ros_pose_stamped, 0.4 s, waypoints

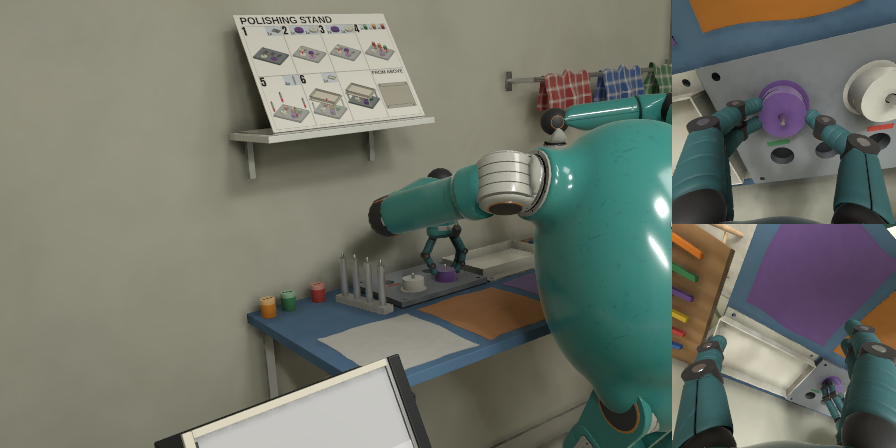R 464 -180 181, -1 0 -100, -73 68 1, 126, tips 0 -75 146, 12 74 147, -12 74 147. L 537 118 49, -1 -1 -100, 3 100 -1, 44, tips 0 31 145, 12 -30 146, -12 -31 146. Base. Camera -974 928 558, 93 -31 -21, -33 -94 -7
right_pose: {position: {x: 0.4638, y: -0.1802, z: 0.1813}, orientation: {x: 0.400, y: -0.916, z: -0.002, w: 0.002}}
right_gripper: {position: 0.1261}
right_thumb: {thumb_x: 0.0000, thumb_y: -0.0749, thumb_z: 0.1456}
right_index: {index_x: 0.0115, index_y: 0.0736, index_z: 0.1467}
right_middle: {middle_x: -0.0115, middle_y: 0.0736, middle_z: 0.1467}
left_pose: {position: {x: 0.5374, y: 0.1176, z: 0.0494}, orientation: {x: -0.013, y: -1.000, z: 0.003, w: 0.006}}
left_gripper: {position: 0.0445}
left_thumb: {thumb_x: 0.0000, thumb_y: 0.0313, thumb_z: 0.1452}
left_index: {index_x: 0.0115, index_y: -0.0300, index_z: 0.1462}
left_middle: {middle_x: -0.0115, middle_y: -0.0306, middle_z: 0.1462}
base: {forward: 0.0000, left: 0.0000, turn_left: 0.000}

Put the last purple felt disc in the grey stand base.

right_pose: {position: {x: 0.4639, y: -0.1801, z: 0.1814}, orientation: {x: 0.400, y: -0.916, z: -0.002, w: 0.002}}
left_pose: {position: {x: 0.5374, y: 0.1177, z: 0.0489}, orientation: {x: -0.013, y: -1.000, z: 0.003, w: 0.006}}
left_gripper: {position: 0.0590}
left_thumb: {thumb_x: 0.0000, thumb_y: 0.0401, thumb_z: 0.1454}
left_index: {index_x: 0.0115, index_y: -0.0394, index_z: 0.1463}
left_middle: {middle_x: -0.0115, middle_y: -0.0390, middle_z: 0.1463}
base: {forward: -0.0001, left: -0.0003, turn_left: 0.000}
